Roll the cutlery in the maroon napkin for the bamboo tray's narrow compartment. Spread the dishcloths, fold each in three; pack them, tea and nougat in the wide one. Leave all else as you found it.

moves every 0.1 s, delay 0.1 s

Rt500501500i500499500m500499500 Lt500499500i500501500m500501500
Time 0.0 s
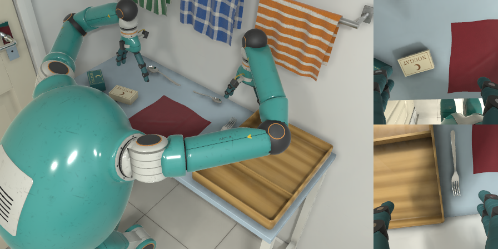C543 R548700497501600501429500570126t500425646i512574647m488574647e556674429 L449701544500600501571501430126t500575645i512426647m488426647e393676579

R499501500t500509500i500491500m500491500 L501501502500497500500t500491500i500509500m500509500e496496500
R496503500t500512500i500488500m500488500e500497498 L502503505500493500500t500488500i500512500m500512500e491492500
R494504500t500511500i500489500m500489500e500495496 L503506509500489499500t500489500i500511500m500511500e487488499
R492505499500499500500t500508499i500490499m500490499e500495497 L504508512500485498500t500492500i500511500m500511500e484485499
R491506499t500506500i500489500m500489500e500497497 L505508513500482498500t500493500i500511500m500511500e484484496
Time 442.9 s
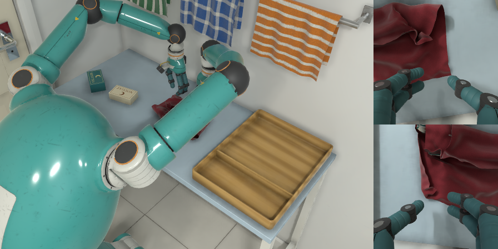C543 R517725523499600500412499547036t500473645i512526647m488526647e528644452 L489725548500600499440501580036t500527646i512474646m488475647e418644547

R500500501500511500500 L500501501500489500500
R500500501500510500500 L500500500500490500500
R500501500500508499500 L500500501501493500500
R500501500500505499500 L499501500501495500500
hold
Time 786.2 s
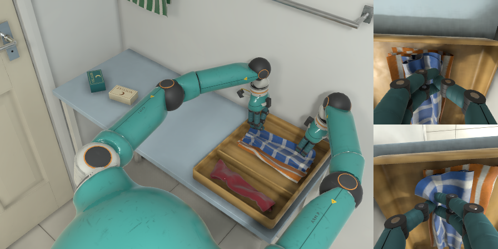C543 R595726469486597518435505424000t500492647i512506647m488505647e588676386 L562725495513599496565495576000t500504645i512496647m488501645e486675473

R491476490501501492500 L493477491507500498500
R491477489501501492500 L492477491507499498500
R492477490501500492500 L493477492506499499500
R492476491501501492500 L494476493506500499500
R493475492501501493500 L494476493506500499500
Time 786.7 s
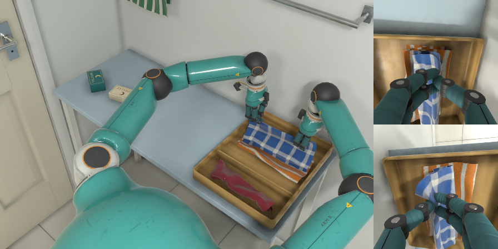C543 R591713464502598521436518425000t500492647i512506647m488505647e595667378 L559712491517598509564482575000t500504644i512496647m488501645e477668477

R494475493501501493500 L494476494506499499500
R495476494501501493500 L495477495506499499500
R496477494500501493500 L496478495505499499500e494485499
R496479495500501494500 L496480496504499499500
R497484497500501495500 L497485497504500499500
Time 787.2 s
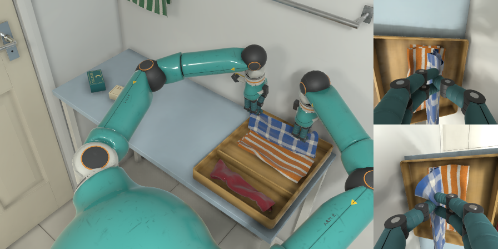C543 R588699461516596523438528427000t500492647i512506647m488505647e595659375 L556699488519596520562472573000t500504644i512496647m488501645e473661477

R498490498500501497500 L498490498503500500500
R499495499 L499494500
R501498500500500499500
R501500500
hold
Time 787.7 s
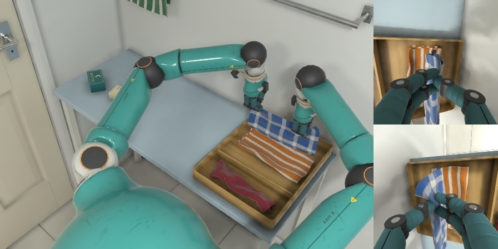C543 R587695460520595524438531428000t500492647i512506647m488505647e594655375 L555695487520595523562470572000t500504644i512496647m488501645e472658477

hold
hold
hold
hold
hold
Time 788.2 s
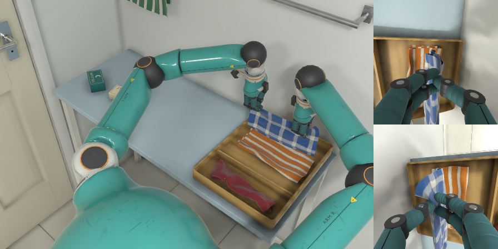C543 R587695460520595524439531428000t500492647i512506647m488505647e594655375 L555695487520595523562470572000t500504644i512496647m488501645e472658477

hold
hold
hold
R501501501 L500501502
R504501505 L503501506501500499500
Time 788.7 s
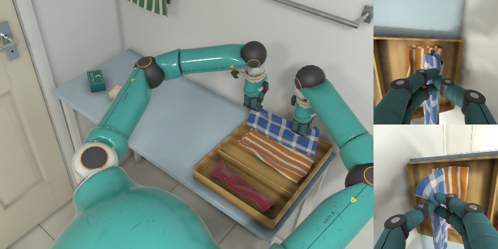C543 R587695460520595524439531428000t500492647i512506647m488505647e594655375 L555695487520595523562470572000t500504644i512496647m488501645e472658477

R507501510501500500500 L507501511
R510502515502500499500 L511502516501500499500
R513504519 L513503519502500498500
R515506520502500499500 L514506520502500498500
R515509518503500498500 L514509519502500498500
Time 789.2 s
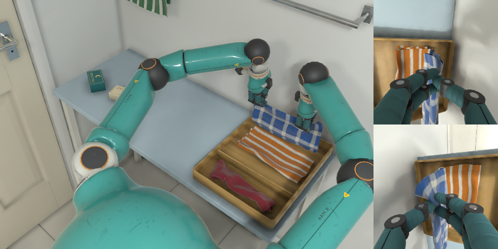C543 R592696467521594525439533428000t500492647i512506647m488505647e591656379 L561696494522594526561466571000t500503644i512496647m488501645e475658476

R514515515502500498500 L513514515503500498500
R511519511502500498500 L510518512503500498500
R503522504503500498500 L504522505502500498500
R498524497503500498500 L498524498502500498500
R495523493502500498500 L494523493502500498500
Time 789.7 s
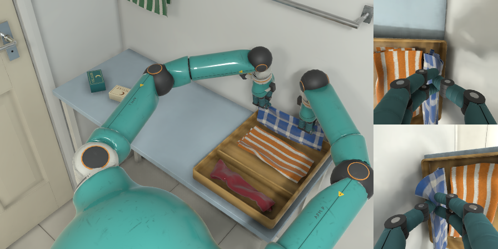C543 R596705473525592529440538430000t500492647i512506647m488505647e590661382 L565705500525592529560461570000t500503644i512496647m488501645e478663475

R493522491502500498500 L492522491502500498500
R491521490 L490522490
R490521488501500499500 L490520489501500499500
R489518487 L489519488502500499500
R489518486501500499500 L488518487
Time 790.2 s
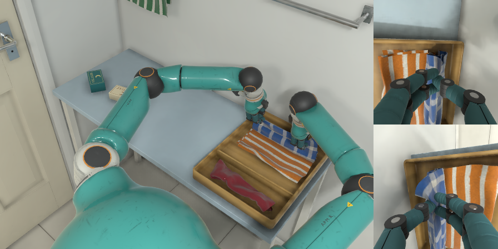C543 R592716467527591533441542431000t500492647i512506647m488505647e596666376 L561716495528590532559457569000t500503644i512496647m488501645e471669479

R489517487502500499500e507504492 L488517486501500499500
R488517486502500499500e507504491 L488517486502500499500
R488515485502500498500e506503492 L488516486502500498500
R487514484502500498500 L487514485502499498500
R488512485502501498500 L487513485502500499500
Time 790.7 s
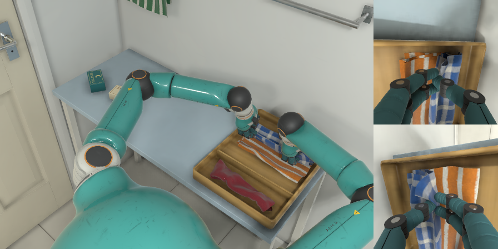C543 R585725460530588536443547433000t500492647i512506647m488505647e600669371 L554725487531588536557453567000t500503644i512496647m488501645e464673482

R489511487 L489511487502500499500e492502502
R491508490501500499500 L491508490501500499500e492500502
R494505493 L494504493e495500501
R497502496 L497502496500500500500
L499501499
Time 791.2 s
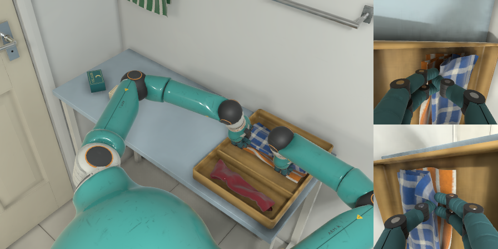C543 R580729454532587538443550434000t500492646i512506647m488505647e602671368 L549730481533587538556450566000t500503644i512496647m488501645e460674483

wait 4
L500500501
hold
hold
hold
R500502498500500499500 L498501499
R499504497 L497502497
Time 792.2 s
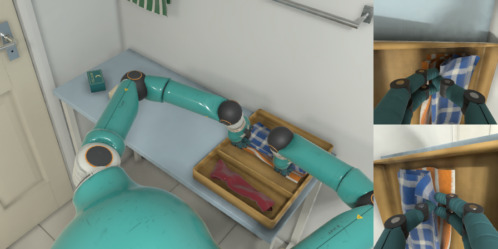C543 R580730454532587538443550434000t500492646i512506647m488505647e602671368 L549730481533587538556450566000t500503644i512496647m488501645e460674483

L498502497
hold
R500500499
hold
Rm500489495 Lt500488494m500508496
Rt500510494i500493496m500495497 Lt500495497i500506496m500501498
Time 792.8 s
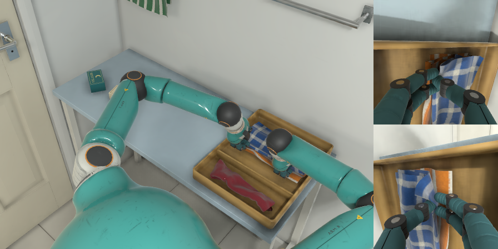C543 R580731453532587538444550434000t500492646i512506647m488505647e602671368 L548731480533587538556450566000t500503644i512496647m488501645e459674483

Rt500497497i500505498m500506499 Lt500508500i500493499m500489501
Rt500488499i500513499m500514500 Lt500517501i500485499m500481501
Rt500487500i500514500m500515500 Lt500517502i500484500m500481502
Rm500511501 Lt500512501
Rt500496500
R499500500t500499500
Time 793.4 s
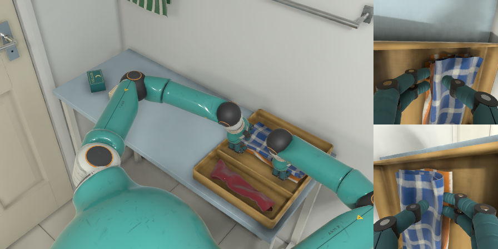C543 R580730453533587538444550434021t500480645i512518646m488517646e602671368 L548731480532587538556450566020t500520646i512482646m488482647e459674483

Rm500504501
Rm500505501
R499500499498500501500 L499500499498500501500
R498499499497500502500 L499499498497500502500
R498498499496500503500m500504501 L498497498496500504500
R498496498494500504500i500501501m500501501 L498496497495500505500
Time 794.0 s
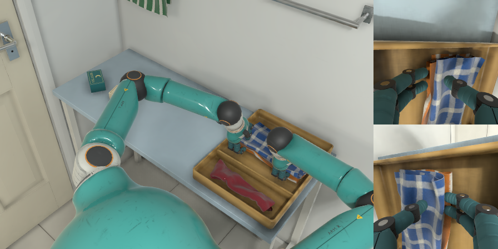C543 R579730453531588536443548433025t500479645i512520646m488521646e602671369 L548730480531588536557452567024t500521645i512480647m488480647e459674483

R498495497494500505500m500499500 L498495497494500505500
R497495497494500505500m500497500 L497495497494500505500
R497494497494500505500i500499499 L497494496494500505500
R496492496495500505500i500499499 L497492496494500505500
R496487495496500504500 L496487495495500504500
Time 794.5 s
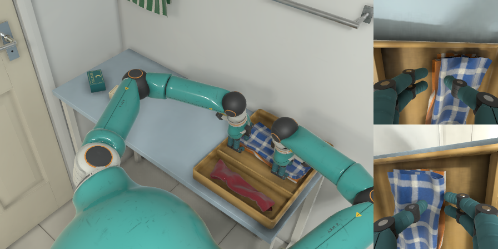C543 R578728451523594526439535428025t500479645i512521647m488520647e601669370 L546728478522594526561466571024t500521645i512480647m488480647e461672482

R496483496497500503500 L496483495497500502500
R497480498497500502500 L498480497498500502500
R499480499498500502500 L499481499498500502500
R500482500498500502500 L500482501498500502500
R501484501 L501484501
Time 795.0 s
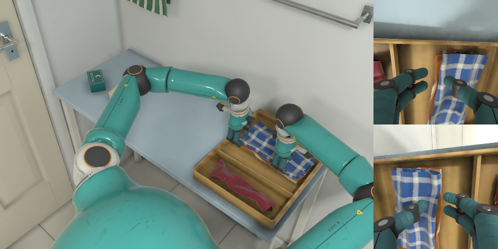C543 R576719449518596520438527427024t500479645i512520646m488520647e600665370 L545719476518596520563473573024t500521645i512480647m488480647e462668482

R501487501499500501500 L501487501499500501500
R501491501499500501500 L501491501
R500495501
hold
hold
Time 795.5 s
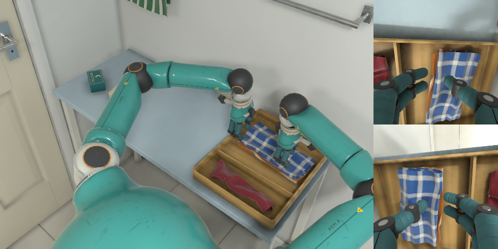C543 R576712449516597518437524426024t500479645i512520646m488520647e599662371 L545713476516597518563476574024t500521645i512480647m488480647e463665481

hold
B500502501
B500506503
B500511505
B500515507
B500519509
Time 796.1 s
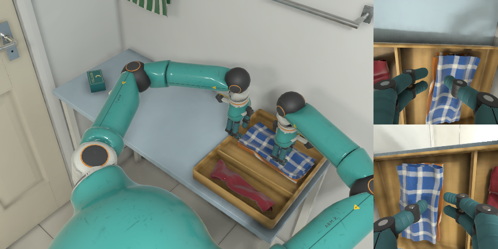C543 R574712452516597518438524426024t500479645i512520646m488520647e597662374 L542713478516597519562476574024t500521645i512480647m488480647e461665482

R500500500 B499523510
B499526512
B499529513
B499531514
B499534515
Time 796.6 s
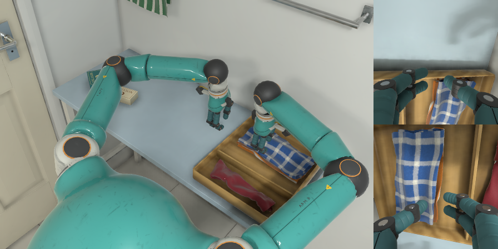C543 R559712464515597519441524423024t500479645i512520646m488520647e585662387 L526713489515597519559476577024t500521645i512480647m488480647e445665490

B499535516
L499499500 B499536517
B499537518
B499537517
B499536517
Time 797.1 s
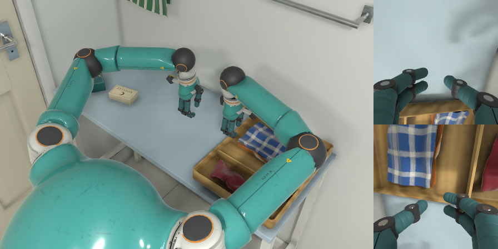C543 R536713482514597520446524419024t500479645i512520646m488520647e567662406 L502713505514597520554476580024t500521645i512480647m488480647e420665500

B499536516
B500534516
B500532515
B499530514
B499527512
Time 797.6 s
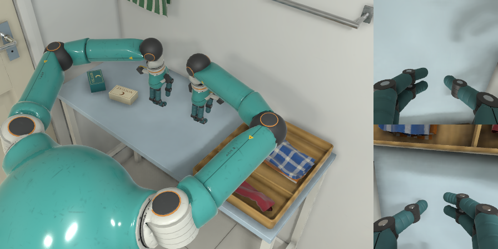C543 R512713498513597521451524416024t500479645i512520646m488520647e548662424 L476713519513597521549476584024t500521645i512480647m488480647e395665509

B499523511
B500519509
B500516507
B500512505
B500508504
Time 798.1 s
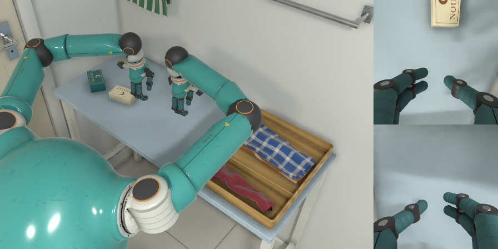C543 R496713507512597521454524414024t500479645i512520646m488520647e535662435 L460713526512597521546476585024t500521645i512480647m488480647e379665513

hold
hold
hold
hold
hold
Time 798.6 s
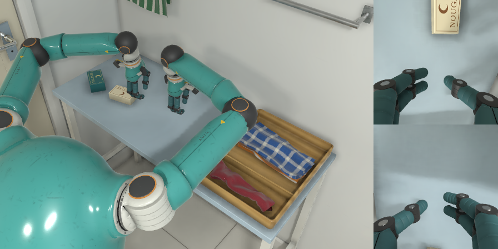C543 R494712508512597521455524414024t500479645i512520646m488520647e533662437 L458713527512597522545476586024t500521645i512480647m488480647e377665514

R498500505503500501500t500498500i500503500m500503500 L497499507502501498500t500503500i500497500m500497500
R496500510507499502500t500489500i500511500m500511500 L494498516504503496500t500511500i500489500m500489500
R493499515511499503500t500481500i500519500m500519500 L490497523506505494500t500519500i500481500m500481500
R491498518514499503500t500482500i500518500m500518500 L488495528508505492500t500517500i500482500m500482500
R491497519514499503500 L488494529509506492500t500511500
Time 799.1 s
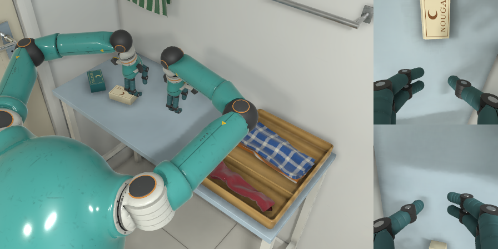C543 R491712514508594533455533417050t500466646i512532647m488532647e535664436 L454711535520594528548466581050t500535646i512467647m488468647e368666514

R492495519514498504500 L488493529509506492500
R492493518515498504500 L488492528509506491500
R491493517515499504500 L487491527509506491500
R491492517515499503500 L487490527509505492500
R491489516515499503500 L487490526509505492500
